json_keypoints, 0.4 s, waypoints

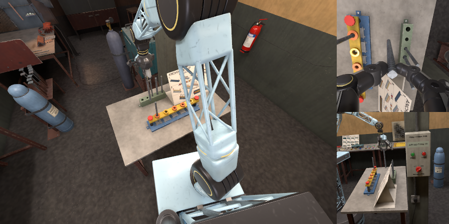R 710 196 373, 7 3 -100, 95 29 7, 10, tips 0 -20 175, 30 98 175, 0 13 177, -30 99 175. Camera 12 189 929, 57 -12 -82, -20 -98 0
{"arm": {"points": [701.4, 193.1, 493.1, 695.1, 191.7, 372.3, 724.1, 200.5, 374.6], "thumb": [0.0, -20.2, 175.0], "index": [30.3, 97.8, 174.8], "middle": [0.0, 13.4, 177.5], "ring": [-30.3, 99.0, 174.9]}}

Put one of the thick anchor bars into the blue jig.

{"arm": {"points": [626.5, 117.5, 513.3, 623.2, 117.0, 392.9, 642.3, 122.9, 394.0], "thumb": [0.0, 4.9, 163.0], "index": [30.3, 94.6, 176.6], "middle": [0.0, -24.6, 155.5], "ring": [-30.3, 99.0, 175.0]}}
